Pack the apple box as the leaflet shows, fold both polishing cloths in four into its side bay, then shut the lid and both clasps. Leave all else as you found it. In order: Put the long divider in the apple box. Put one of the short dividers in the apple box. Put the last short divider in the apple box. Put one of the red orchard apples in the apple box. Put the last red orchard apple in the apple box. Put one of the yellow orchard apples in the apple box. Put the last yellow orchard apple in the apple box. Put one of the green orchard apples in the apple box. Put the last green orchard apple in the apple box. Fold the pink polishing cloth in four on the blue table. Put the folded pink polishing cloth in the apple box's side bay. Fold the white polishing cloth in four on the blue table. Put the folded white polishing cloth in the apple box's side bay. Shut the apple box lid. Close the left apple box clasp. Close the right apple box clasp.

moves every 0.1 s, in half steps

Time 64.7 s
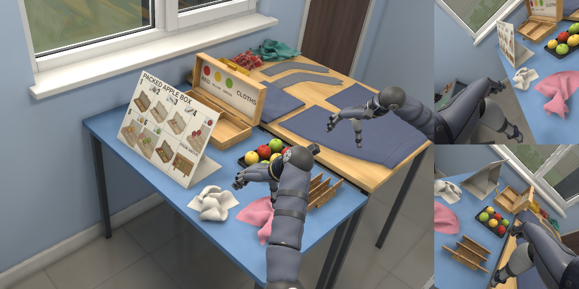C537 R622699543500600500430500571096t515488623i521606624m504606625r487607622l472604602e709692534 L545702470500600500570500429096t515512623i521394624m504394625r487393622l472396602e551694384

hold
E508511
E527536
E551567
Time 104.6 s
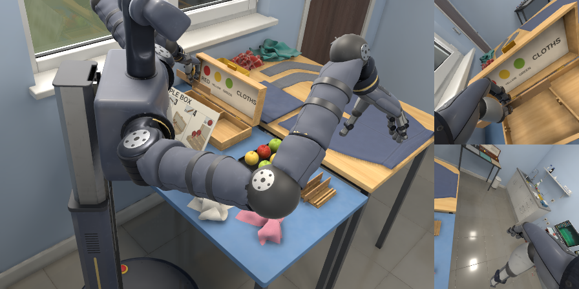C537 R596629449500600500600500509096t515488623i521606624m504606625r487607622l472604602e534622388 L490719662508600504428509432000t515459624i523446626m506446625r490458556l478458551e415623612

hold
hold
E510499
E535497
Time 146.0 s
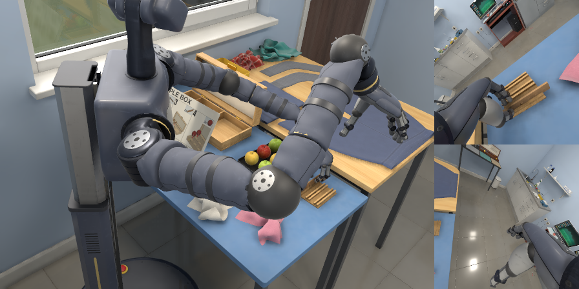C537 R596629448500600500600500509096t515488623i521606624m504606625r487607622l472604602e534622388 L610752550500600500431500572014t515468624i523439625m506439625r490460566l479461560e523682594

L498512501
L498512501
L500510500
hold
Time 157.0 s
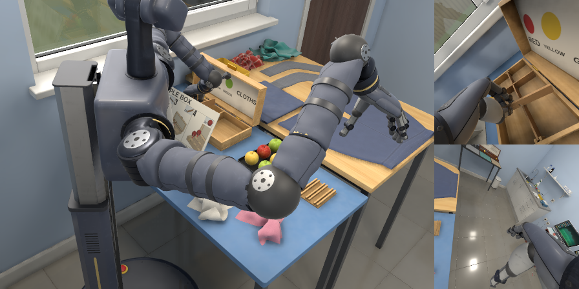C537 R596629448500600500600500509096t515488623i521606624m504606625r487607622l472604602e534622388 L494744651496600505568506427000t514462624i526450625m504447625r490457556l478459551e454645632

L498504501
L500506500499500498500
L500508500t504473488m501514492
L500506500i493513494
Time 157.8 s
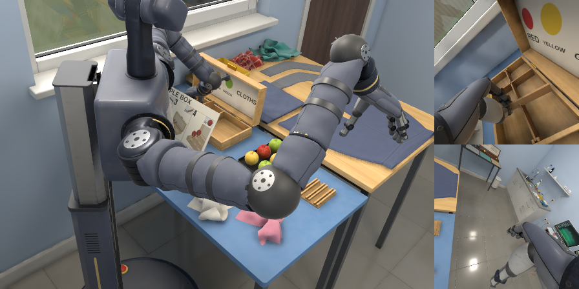C537 R596629448500600500600500509096t515488623i521606624m504606625r487607622l472604602e534622388 L494747651497600504568505427000t513461624i521449625m506448625r490457556l478459551e455646632

L499506498i499512494m499512493
hold
hold
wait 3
Lt504472487i496513494m496511494
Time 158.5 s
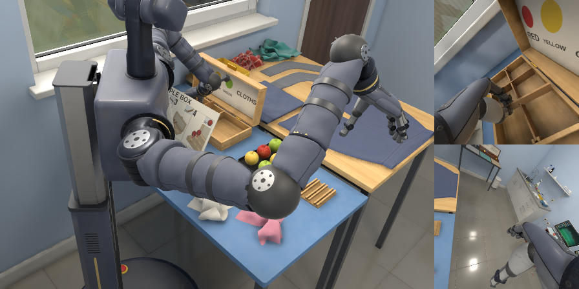C537 R596629448500600500600500509096t515488623i521606624m504606625r487607622l472604602e534622388 L494748651497600504568505427000t514462624i524449625m509448625r490457556l478459551e455646632

L501502502500496500500
L500502500497494499500
L500504500497494499500t506472487m499514492
L500504500497494499500
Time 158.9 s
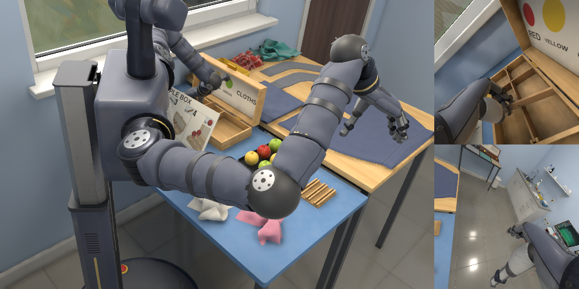C537 R596629448500600500600500509096t515488623i521606624m504606625r487607622l472604602e534622388 L494748651497600503571504429000t513462624i527451624m505447625r490457556l478459551e456647632

L499504498497494499500
L497504499499496498500
L498506501
L498508501500498500500
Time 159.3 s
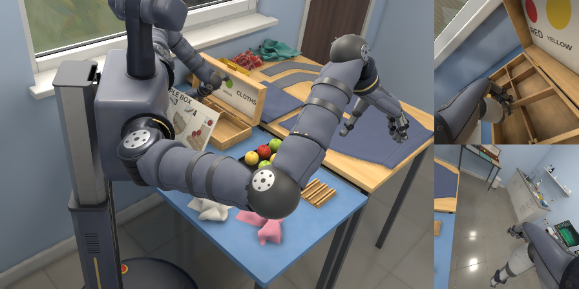C537 R596629448500600500600500509096t515488623i521606624m504606625r487607622l472604602e534622388 L494749651498600502573503432000t513462624i527451624m506447625r490457556l478459551e456647632

L500508500t508472487i493512494
L500508500
L500500500
hold
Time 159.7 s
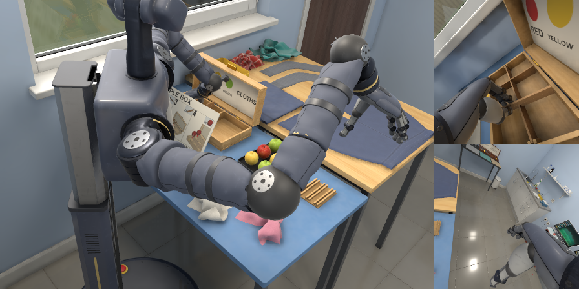C537 R596629448500600500600500509096t515488623i521606624m504606625r487607622l472604602e534622388 L494750651498600502573503432000t513462624i525451624m506447625r490457556l478459551e456647632

hold
hold
hold
hold
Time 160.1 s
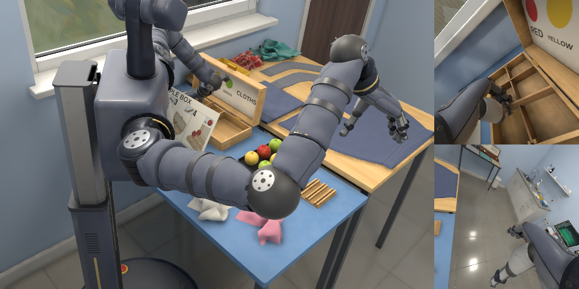C537 R596629448500600500600500509096t515488623i521606624m504606625r487607622l472604602e534622388 L494750651498600502573503432000t513462624i525451624m506447625r490457556l478459551e456647632

L498500501t509473488m500513492
L498498501t509477490i495511495m500511494
L496498501t508479492i495509496m498509495
Lt507480492i496509496m497508496
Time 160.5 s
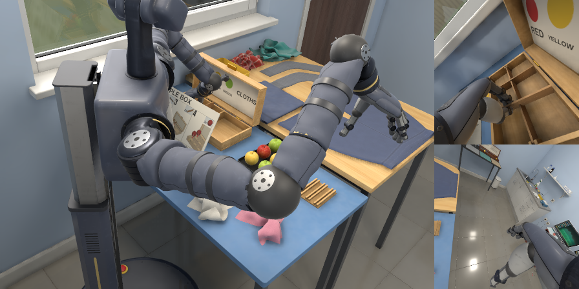C537 R596629448500600500600500509096t515488623i521606624m504606625r487607622l472604602e534622388 L494749651498600502573503432000t515462624i524449625m508447625r490457556l478459551e456647632

L499500503t507482493i497508496m498508496
hold
Lt507483494i497508497
Lt507484494i498508497m499507496
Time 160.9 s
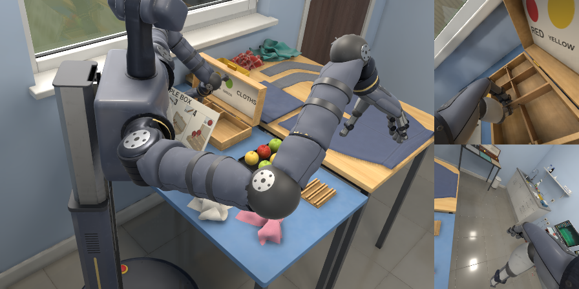C537 R596629448500600500600500509096t515488623i521606624m504606625r487607622l472604602e534622388 L494750651498600502573503432000t515462624i523448625m507447625r490457556l478459551e456647632

Li498507497
L498502501
L498506501
L500506500
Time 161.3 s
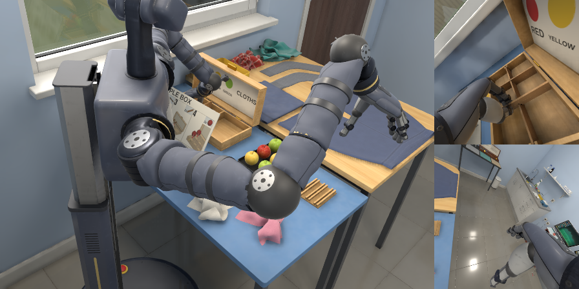C537 R596629448500600500600500509096t515488623i521606624m504606625r487607622l472604602e534622388 L493750651498600502573503432000t515462624i523448625m507447625r490457556l478459551e456647632

L500506500t506485494
L500508500
L500508500
L498508501
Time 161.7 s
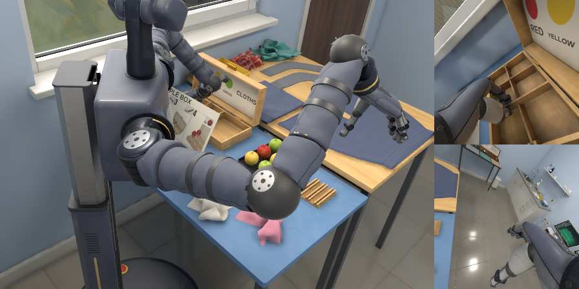C537 R596629448500600500600500509096t515488623i521606624m504606625r487607622l472604602e534622388 L494751651498600502573503432000t515462624i523448625m507447625r490457556l478459551e457648632

L498508501
L500508500i499506498
L500506500
L498506501
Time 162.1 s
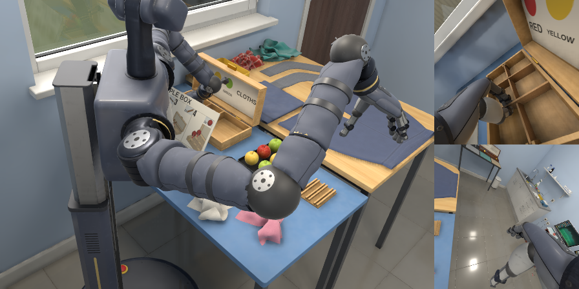C537 R596629448500600500600500509096t515488623i521606624m504606625r487607622l472604602e534622388 L494753651498600502573503432000t515462624i523448625m507447625r490457556l478459551e458649632

L498506501
L498506501
L500506500
hold
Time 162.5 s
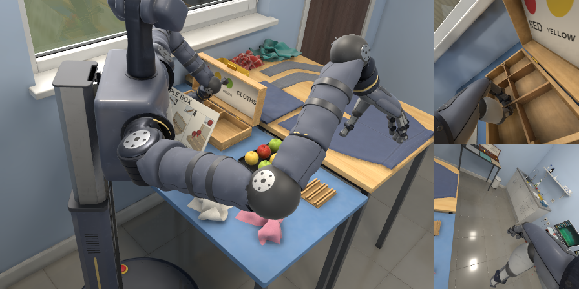C537 R596629448500600500600500509096t515488623i521606624m504606625r487607622l472604602e534622388 L493754651498600502573503432000t515462624i523448625m507447625r490457556l478459551e458649632

hold
L501500502
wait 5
L498502501t503492498i500503499m499503499
Lt501500500i500501500m500501500
Lt500501500i500498500m500498500
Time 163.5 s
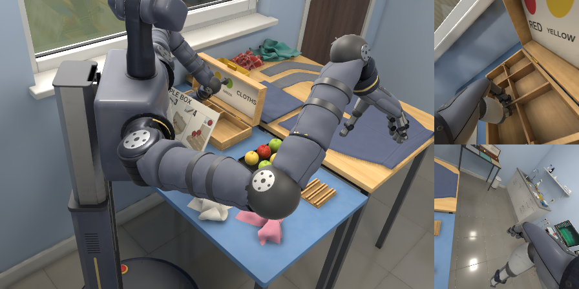C537 R596629448500600500600500509096t515488623i521606624m504606625r487607622l472604602e534622388 L493754651498600502573503432000t515463624i523448625m507447625r490457556l478459551e458649632

Lt500502500i500497500m500497500
Lt500503500i500496500m500496500
Lt500506500i500492500m500493500r500501502l500501501
Li500493500m500494500r500500504l500502505
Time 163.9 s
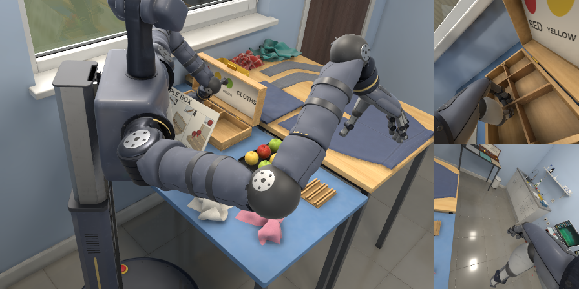C537 R596629448500600500600500509096t515488623i521606624m504606625r487607622l472604602e534622388 L493754651498600502573503432010t515467624i523443625m507442625r490457557l478459551e458649632

Lt500502500r500500504
Lr500501503
Li500499500r500503504l501500502
Lr500502504
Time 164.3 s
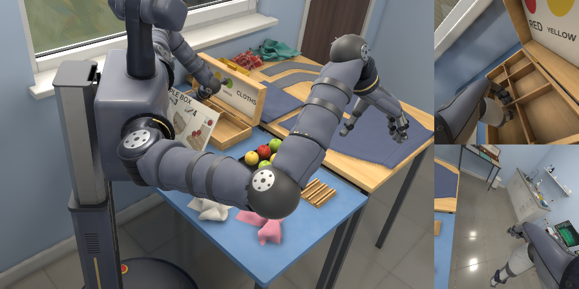C537 R596629448500600500600500509096t515488623i521606624m504606625r487607622l472604602e534622388 L493754651498600502573503432016t515469624i523438625m507438625r490459562l478461556e458649632

Lr500501503l501500502
Lr500500502l500500502
Lr500500502
Ll500500502
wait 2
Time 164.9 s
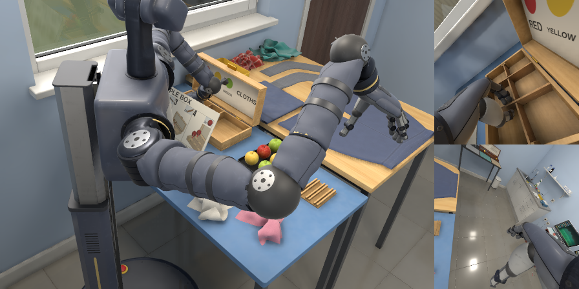C537 R596629448500600500600500509096t515488623i521606624m504606625r487607622l472604602e534622388 L493754651498600502573503432016t515469624i523438625m507438625r490460566l478461559e458649632

L500484500
L500466500
L501456497500502500500
L502454493
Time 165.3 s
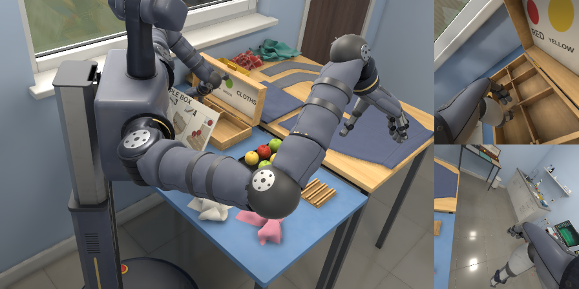C537 R596629448500600500600500509096t515488623i521606624m504606625r487607622l472604602e534622388 L494747651498600502573503431016t515469624i523438625m507438625r490460566l478461560e455646632

L503448490497508499500m499500500
L506442485497512499500
L507436483499514498500
L506434481499514498500
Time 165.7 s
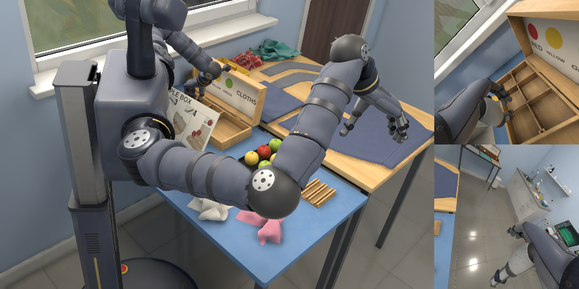C537 R596629448500600500600500509096t515488623i521606624m504606625r487607622l472604602e534622388 L495736648499600501568501426016t515469624i523438625m506438625r490460566l478461560e449640631

L506436481497514499500
L505440484497512499500
L503464490
L501488496500502500500
